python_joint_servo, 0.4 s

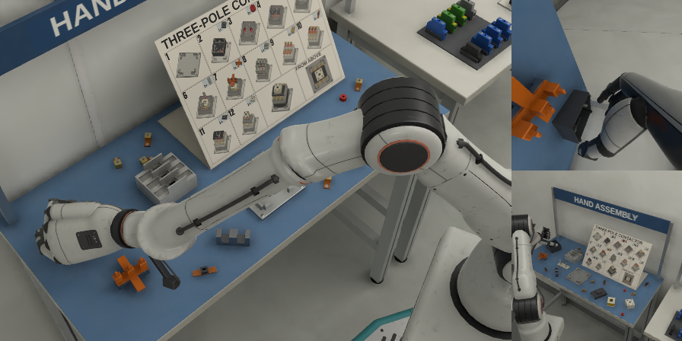R joints -25 38 97 -136 28 67, 817 217 74, 64 -51 -58, 63 78 0, 71, tips 21 3 177, 21 130 178, 9 62 106, -14 57 94, -31 56 84. Torso joints 476. Base. Camera 198 679 1115, 28 -55 -79, -89 -45 0
arm.servo_j([-0.428, 0.656, 1.685, -2.368, 0.481, 1.172])
arm.gripper.move(0.071)
arm.move_thumb(0.021, 0.003, 0.177)
arm.move_index(0.021, 0.130, 0.178)
arm.move_middle(0.009, 0.062, 0.106)
arm.move_ring(-0.014, 0.057, 0.094)
arm.move_little(-0.031, 0.056, 0.084)
torso.move(0.476)
base.move(0.000, 0.000, 0.000)

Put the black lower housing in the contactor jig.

arm.servo_j([-0.426, 0.668, 1.680, -2.379, 0.483, 1.181])
arm.gripper.move(0.072)
arm.move_middle(0.008, 0.062, 0.106)
arm.move_little(-0.030, 0.056, 0.084)
